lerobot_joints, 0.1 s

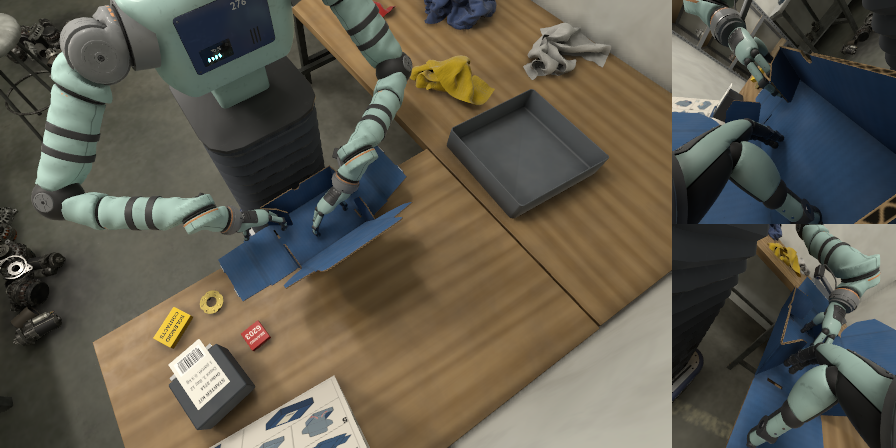R joints 21 53 -48 118 80 -60 -11, 319 -137 871, 2 1 -100, 21 98 2, 81, tips 13 -8 104, 18 88 104, 4 86 105. L joints 28 28 -48 101 70 -69 -10, 376 23 853, 10 -1 -100, -16 99 -3, 81, tips 13 10 102, 18 -90 104, 3 -90 105. Torso joints 340. Base. Camera 791 -159 1710, -41 19 -89, 53 84 -6
{"right_j1.pos": 21.2, "right_j2.pos": 53.4, "right_j3.pos": -47.8, "right_j4.pos": 118.4, "right_j5.pos": 79.8, "right_j6.pos": -59.9, "right_j7.pos": -11.2, "right_grip.pos": 100, "right_thumb_x.pos": 12.6, "right_thumb_y.pos": -7.7, "right_thumb_z.pos": 104.1, "right_index_x.pos": 17.5, "right_index_y.pos": 88.0, "right_index_z.pos": 104.2, "right_middle_x.pos": 3.7, "right_middle_y.pos": 86.1, "right_middle_z.pos": 105.3, "left_j1.pos": 28.1, "left_j2.pos": 28.3, "left_j3.pos": -48.0, "left_j4.pos": 101.5, "left_j5.pos": 69.9, "left_j6.pos": -69.0, "left_j7.pos": -10.4, "left_grip.pos": 100, "left_thumb_x.pos": 12.8, "left_thumb_y.pos": 10.1, "left_thumb_z.pos": 102.3, "left_index_x.pos": 18.1, "left_index_y.pos": -89.6, "left_index_z.pos": 104.0, "left_middle_x.pos": 3.4, "left_middle_y.pos": -89.8, "left_middle_z.pos": 105.4, "t1.pos": 339.6, "forward.pos": 0.0, "left.pos": 0.0, "turn_left.pos": 0.0}

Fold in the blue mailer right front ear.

{"right_j1.pos": 16.7, "right_j2.pos": 56.3, "right_j3.pos": -44.9, "right_j4.pos": 121.0, "right_j5.pos": 74.7, "right_j6.pos": -56.6, "right_j7.pos": -9.2, "right_grip.pos": 99, "right_thumb_x.pos": 12.6, "right_thumb_y.pos": -10.7, "right_thumb_z.pos": 103.1, "right_index_x.pos": 18.5, "right_index_y.pos": 92.0, "right_index_z.pos": 102.2, "right_middle_x.pos": 3.7, "right_middle_y.pos": 90.1, "right_middle_z.pos": 105.3, "left_j1.pos": 28.0, "left_j2.pos": 27.9, "left_j3.pos": -48.4, "left_j4.pos": 100.0, "left_j5.pos": 69.8, "left_j6.pos": -68.7, "left_j7.pos": -11.3, "left_grip.pos": 89, "left_thumb_x.pos": 13.1, "left_thumb_y.pos": 5.3, "left_thumb_z.pos": 103.2, "left_index_x.pos": 18.0, "left_index_y.pos": -89.8, "left_index_z.pos": 104.4, "left_middle_x.pos": 4.6, "left_middle_y.pos": -79.8, "left_middle_z.pos": 107.6, "t1.pos": 339.0, "forward.pos": 0.0, "left.pos": -0.1, "turn_left.pos": 0.0}
